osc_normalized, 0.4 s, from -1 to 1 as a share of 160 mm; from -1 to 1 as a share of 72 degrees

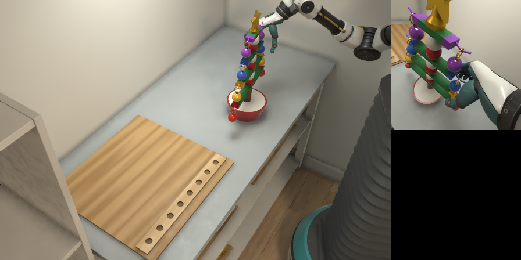R 530 -318 245, 4 29 -96, 100 0 4, 71, tips 15 4 124, 21 89 125, 4 90 125, -13 90 122, -28 91 109. Base. Camera 552 979 1074, 12 -70 -70, -99 -17 0

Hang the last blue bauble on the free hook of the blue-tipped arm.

[-0.001, -0.092, 0.062, 0.000, 0.000, 0.000, -0.47, 0.000, 0.000, 0.000, 0.000, 0.000, 0.000, 0.000, 0.000, 0.000, 0.000, 0.000, 0.000, 0.000, 0.000, 0.000, 0.000, 0.000, 0.000]
